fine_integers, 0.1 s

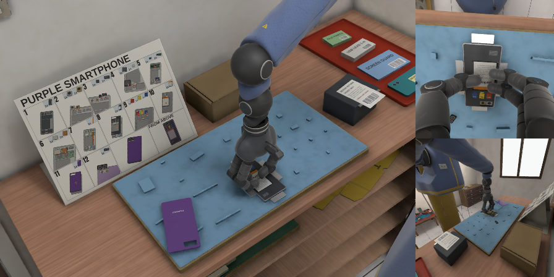R 594 2 33, 1 -1 -100, 12 99 0, 12, tips 0 -18 158, 15 16 160, -15 16 160. Camera -46 645 1034, 58 -45 -68, -67 -74 -8
59446,212,3300,1845,31288,-80,1165,0,-1798,15846,1517,1650,16012,-1517,1584,15997

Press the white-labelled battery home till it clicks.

59426,158,2820,1834,31289,-78,1217,0,-1832,15849,1517,1681,16028,-1517,1615,16014
